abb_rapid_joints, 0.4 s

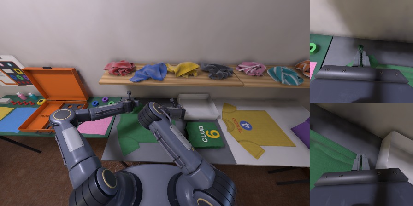R joints -45 85 -66 102 -36 -40 50, 624 -145 70, 73 8 -67, 38 -87 31, 5. L joints 37 69 57 99 -140 51 83, 658 176 121, 79 -2 -62, -2 -100 0, 5. Torso joints 522. Base. Head 0 48. Camera 53 1 774, 67 0 -74, 0 -100 0
T_ROB_R: MoveAbsJ [-45.3,85.3,-66.5,101.9,-36.2,-40.3,50.1], vmax, fine, tool0;
T_ROB_R: g_MoveTo 4.6;
T_ROB_L: MoveAbsJ [37.4,69.5,56.5,98.7,-140.1,50.8,83.1], vmax, fine, tool0;
T_ROB_L: g_MoveTo 5.1;
Set_torso [522.2];
Set_base [0.0,0.0,0.0];
Set_head [0.1,47.9];

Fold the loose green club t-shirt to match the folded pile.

T_ROB_R: MoveAbsJ [-46.0,88.1,-70.0,103.9,-39.6,-46.9,40.9], vmax, fine, tool0;
T_ROB_R: g_MoveTo 6.6;
T_ROB_L: MoveAbsJ [39.8,71.0,56.8,102.5,-143.0,53.0,84.7], vmax, fine, tool0;
T_ROB_L: g_MoveTo 6.8;
Set_base [0.0,0.1,0.0];
Set_head [0.3,47.9];
